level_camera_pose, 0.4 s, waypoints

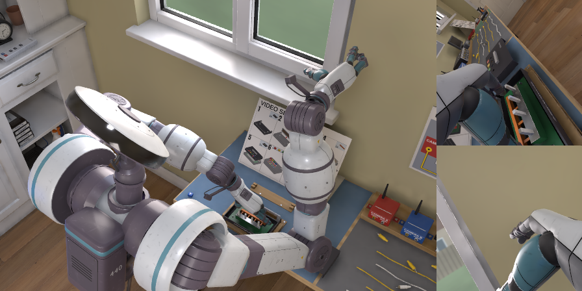R 314 814 1140, 4 26 97, 91 -40 7, 119, tips 21 -14 152, 30 130 154, 6 130 155. L 113 1500 1120, 19 95 25, -81 1 59, 81, tips 21 11 153, 21 -127 153, 9 -54 92. Base. Camera 1549, -1 71 71, 100 1 0
R579703535504526597591460507119t500500500i500500500m500500500 L528875530519595525419501559081t500500500i500500500m500500500 B500500500

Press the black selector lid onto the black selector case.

R578703535 L528868530519595525419501559081m500500501
